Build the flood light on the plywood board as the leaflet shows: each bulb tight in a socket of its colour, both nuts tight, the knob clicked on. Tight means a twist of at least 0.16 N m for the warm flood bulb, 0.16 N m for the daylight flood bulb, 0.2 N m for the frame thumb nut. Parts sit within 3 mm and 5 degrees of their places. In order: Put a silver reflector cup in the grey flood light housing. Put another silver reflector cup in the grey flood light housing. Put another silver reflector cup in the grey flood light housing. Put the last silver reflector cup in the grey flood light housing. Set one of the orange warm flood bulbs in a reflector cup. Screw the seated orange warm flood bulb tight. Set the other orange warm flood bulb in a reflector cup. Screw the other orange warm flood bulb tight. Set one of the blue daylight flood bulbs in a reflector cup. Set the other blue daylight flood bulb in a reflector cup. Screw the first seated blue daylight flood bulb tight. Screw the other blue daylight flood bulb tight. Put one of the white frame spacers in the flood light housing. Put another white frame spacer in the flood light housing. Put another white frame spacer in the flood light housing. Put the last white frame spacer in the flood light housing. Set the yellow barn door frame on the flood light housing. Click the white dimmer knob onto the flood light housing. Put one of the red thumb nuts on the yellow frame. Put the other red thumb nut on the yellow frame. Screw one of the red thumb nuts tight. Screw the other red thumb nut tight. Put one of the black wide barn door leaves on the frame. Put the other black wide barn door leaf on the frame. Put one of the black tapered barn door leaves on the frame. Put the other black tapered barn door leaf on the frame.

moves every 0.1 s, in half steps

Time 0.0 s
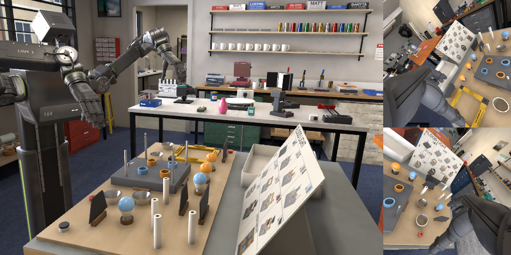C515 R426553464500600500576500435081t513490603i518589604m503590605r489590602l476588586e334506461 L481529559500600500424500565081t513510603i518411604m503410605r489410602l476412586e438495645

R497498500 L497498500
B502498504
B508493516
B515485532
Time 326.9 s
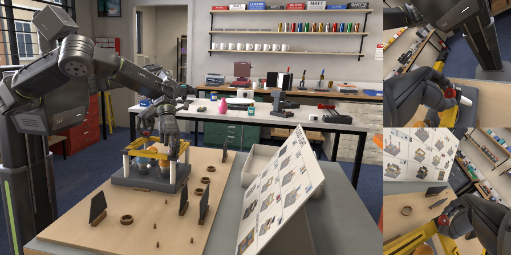C515 R487578472500600500525500403020t513523604i520555605m506554606r491536547l482535543e420506460 L458579524500600500584500554020t513478604i520445606m505445605r492465547l482465542e456529604

R499488501500428500500t500498500i499501500m500501500e466478455 L499488501500430500500t500501500i500498500m500498500e483480550
R497486500500392500500t500498500i500502500m500502499 L497486503500396500500t500502500i500498500m500498500e470464573
R494490503501372501500t500497500i500503500m500503499e441512390 L496488502500378500500t500503500i500497500m500497500e463450572
R493494502503368500500t500495500i500506500m500507499r500498502l500499501e439544375 L496492502499372499500t500504500i500494500m500494500r500500502l500501503e460436561
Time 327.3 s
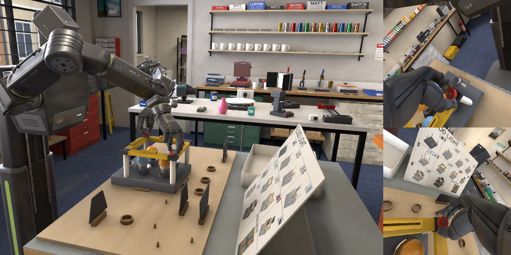C515 R488577472499600499568500427025t512520605i520557605m506557606r491536547l482535543e413503449 L458577525500600501550499587025t513480604i520442606m504442605r492466547l482465542e452524614

R496498499501368499500t500496500r500498505l500498504 L499496499497372500500t500504500i500495500m501494500r500501505e457416537
R497500494501372499500i500503500r500499504l500499503 L497496497497376500500i500497500m501496500r500501504l500501505
R498498496501376499500m500501500r500500503l501498503 L496496499497380500500m501499500l500501503e470418491
R497498497503378497500m500499500r500500502l501499504 L493496502497382500500m500501500r500499503l500500501
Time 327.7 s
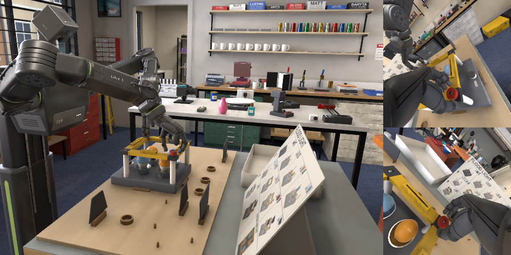C515 R487577472498600499600502493034t512517605i520562605m506563605r491534551l482533546e405511432 L458577525500600502480498598033t513483604i520438606m505437605r492467552l482467547e446509617

R499498499503374497500 L494496500496378499500r500499503l501500501
R500498497503370497500r500500502 L499496499497374497500l501500501
R501500496504366498500r500500502 L501496496498370496500r500500502
R500502497504364498500 L503498497498368496500l500500501e507456384
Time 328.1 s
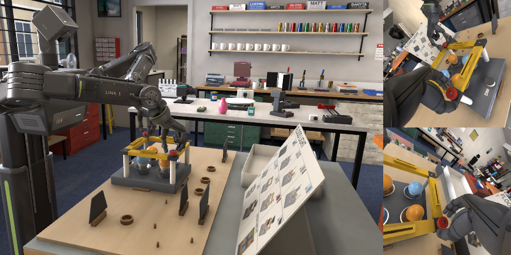C515 R487576472499600498585502553034t512516605i520562605m505562605r491534553l482532549e403523426 L458577525498600501427498569033t513483604i520438606m505438605r492466554l482467548e446504609

R497506500506364500500r500500502e564568543 L500498497500368497500l500500501e488432360
R497506503506376500500 L497498500500368497500l500500501e456408342
R496502504506414500500 L497500503503368497500l500500501e449422340
L497502503504380496500e445442356
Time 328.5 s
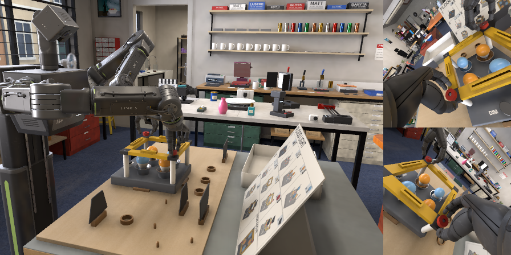C515 R488577471500600500521500598034t512516605i520562605m505562605r491534555l482532550e413533433 L458577524498600499400498491033t513483604i520438606m505438605r492466555l482467549e443492586

L497502503503418497500l500500501
hold
L497500503501484499500
hold
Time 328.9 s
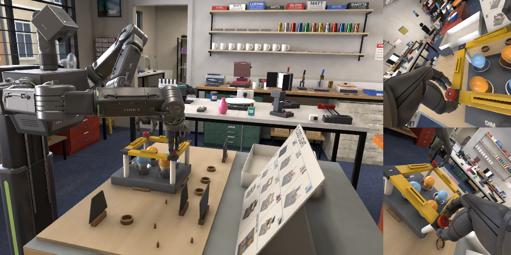C515 R487577471500600501515499599034t512516605i520562605m505562605r491534556l482532550e414533434 L458578524500600500410500457033t513483604i520438606m505438605r492466555l482467550e438488575

hold
R497502503t500501500i500498500m500499500 L499502501500502500500t500499500i500503500m500501500
R496506502499502499500t500505500i500495500m500495500 L499504501500504500500t500495500i500507500m500505500
R496506502499504499500i500495500
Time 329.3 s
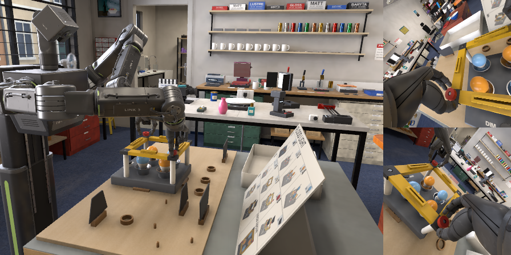C515 R487578472500600501515499599033t512517605i520561605m505562605r491534556l482532550e414533434 L458578524500600500410500456032t513483604i520439606m505438605r492466555l482467550e438488574

Rt500505500i500495500m500495500 L499502501500504500500t500495500i500507500m500505500
R499500501500504500500t500505500i500494500m500495500 L499500501500504500500t500496500i500507499m500505500
R499498501500512500500t500504500i500495500m500495500 L497500503500512500500t500496500i499503499m500505500e497496503
R499498501500546500500t500499500i500494500m500499500 L497500503500544500500t500501500i499501499m500505500
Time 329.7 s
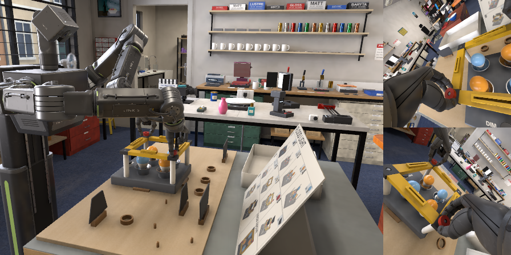C515 R487578472500600500518500598021t512522605i520555606m506556606r491534556l482532550e413533433 L458578524500600500409500460020t513478605i521446606m505445605r492466555l482467550e439488574

R497498500499586501500t501505499i499498499m500497499e450468456 L499500501500584500500t500495499i499505499m500501499
R497498500500618500500t501511497i499495498m499495498r500500498l500501498 L496500502500612500500t500489497i499508498m500503498r500500498l500500498
R496500502501630499500t502516495i498493497m499492496l501500498e447422472 L496498502500626500500t501484495i499509498m500505497l501500498e523524622
R497498503503632497500r500500497 L496498502499628501500r500500497e535556642
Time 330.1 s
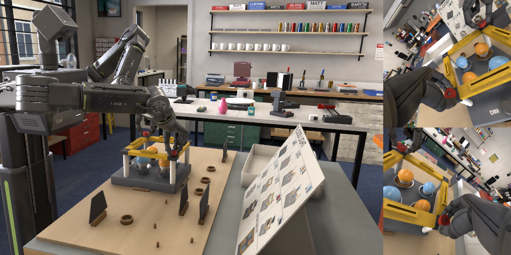C515 R487579472499600498568502573019t513524604i520555606m505556606r492534554l482533548e405526427 L458579524500600501401500512018t514477604i520447605m505445605r492466554l482467549e440488587

R497498503503630497500t501513496i498491497l501500498e482400522 L497498503497626500500t500485496i499509498m500507498l501500498e538582650
R496498502501630499500r500500498e502434530 L499498504497626500500t500486496r500500498e533596643
R496498502500630497500i499492498m500493498r500500498l500500498 L499500504499628499500t500487496i498509497r500500498l500500498e518584615
R497496500500628497500r500500498l500500498 L499500504499624499500
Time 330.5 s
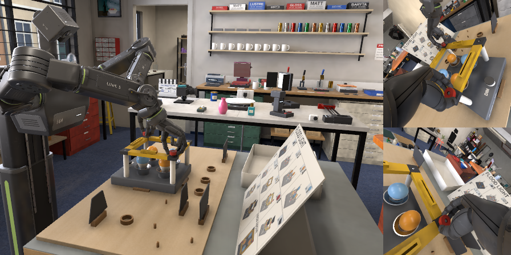C515 R487579472498600500600502507018t512524604i520554605m505556605r492534552l483533546e403513430 L458579524499600501434498576017t514476604i521447606m505445605r492466552l483467547e445501610

R497496500498624496500 L499498501496620499500m500508497r500500498l500500498e514574562
R497498500497624497500r500500498l500500498 L501498501496618502500e530608547
R499498501496628499500 L501498501496622502500r500500498l500499498
R499498501497632500500e566478614 L500498503497628503500
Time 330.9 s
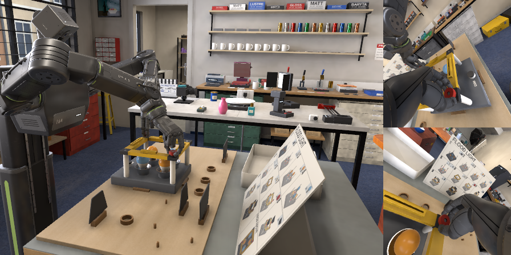C515 R487579472500600501580501440018t513524604i521555606m505555605r492534550l482533544e411508441 L458579524501600502497498600018t514476604i520446606m506445605r492466550l482467545e448516618

R497498500497634500500i498491497r500501498l500501499e565480626 L499498501497630503500
R497496500497608500500e551486610 L499498501497632503500t498487496m499507497r500499499l500499499
R497496503497566500500 L499498501497632503500e537540417
L497498500497606503500
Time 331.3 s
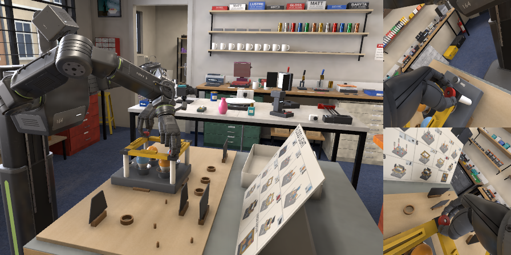C515 R487579472500600500528500404018t513524604i521554605m504554605r492534548l482534543e419506459 L458579525501600501566499575017t513475604i520446606m505444605r492466548l482465543e454527610

Rt501511497i498493498m501495498r500501499l500501500 L497498497499566501500
R496496502500502500500t501508498i498494498m501496498 Lm500508497r499499499
hold
Rt501509498i498493498m500495498r500501499
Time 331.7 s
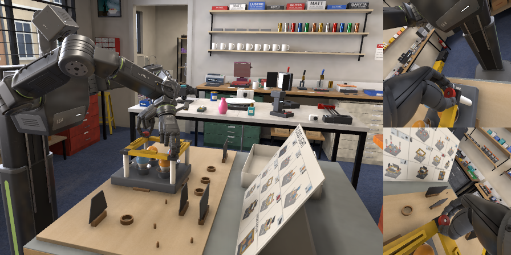C515 R487579472500600500525500403019t512524604i520555605m505555605r492535547l482535543e420506460 L458579525500600500584500554017t513476604i520446606m505445605r491465547l482465543e456529605

Rt501510497m500494497
Rt501508498i499494498m500495498 Lt499491497i499507498m500505498
R496498502500498500500t500502500i500498500m500499500 L497498500500498500500t500497500i500502500m500502500
R497496500500488500500t500499500i500501500m500501500r500499500 L497496500500488500500t500501500i500499500m500499500
R497490500500450500500t500498500i500502500m500502500 L497490500500452500500t500501500i500498500m500498500e488486533
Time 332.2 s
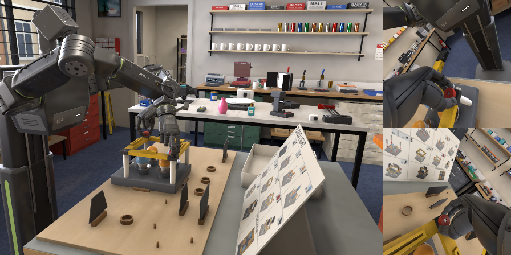C515 R487579472500600500525500403020t512524604i521555606m505556606r492536547l482535543e420505459 L458579524500600500584500554019t513477604i520446606m505445605r491465547l482465543e456529605

R497486500500410500500t500498500i499502500m500502500 L499486501500412500500t500502500i500498500m500498500e477472560
R496488502500380500500t500498500i500503500m500502500e444494404 L497486500500384500500t500502500i500498500m500498500e464458573
R494492500501368499500t500495500i500506500m500505500r500500501l500500501e441530379 L497490500499372501500t500505500i499493500m500495500r500500501l500500501e461444568
R496496499501366499500t500495500i500505500r500499503e439548378 L497494497499372501500i499493499m500494500r500500503e459426547
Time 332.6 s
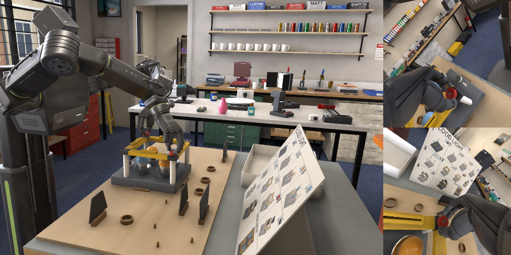C515 R487577472499600499575500434027t512520604i521559606m505559606r492535547l482535543e412504446 L458577525501600501541499591026t513480604i520442606m505441605r491465547l482465543e452522615

R497498497501368499500r500499506l500498504 L497496497497374500500t499504500i499495499m500496500r500501503l500502504
R498498496501374499500l500499503 L496496499497378500500i500499499m500499500r500501505l500501503
R497498497501378499500l501498503 L493496502497382500500i500501500r500501504l501502503e474428484
R497498497503376497500r500500502l501499502 L493496502497382500500r500501504l501501503
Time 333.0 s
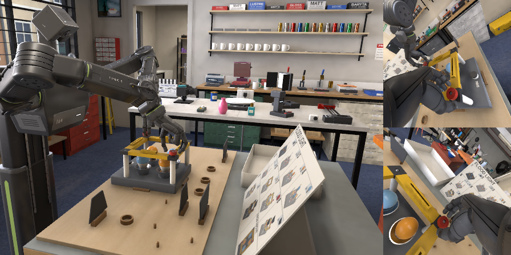C515 R487577472498600499600502501034t512517604i520562606m505562606r492534553l482533547e404512431 L458577525500600502472498596033t513483604i520437605m505437605r491466552l482466547e445507617

R499498499503372497500r500500502l501499502 L497498500497376497500
R501498499503368497500 L503498497497372497500r500500502
R503498497504366498500r500500502l500500501 L503496494498368496500l500500501e512462396
R500502497504362498500l500500501 L500496497498368496500e500446371
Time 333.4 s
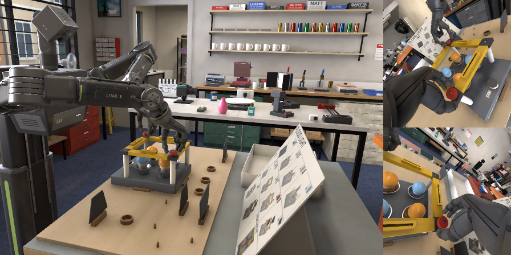C515 R487577472499600498573502568034t512516604i520562606m505562606r492534555l482532549e404525426 L458577525498600500416498554033t513483604i520438605m505437605r491466555l482467549e447503607

R497506500506362500500e573558557 L497498500501368496500e471416347
R496504504506394500500 L499500501501368496500e453416339
R496502507506436500500 L497504503503368497500e444430344
L497502503503396497500e452456379
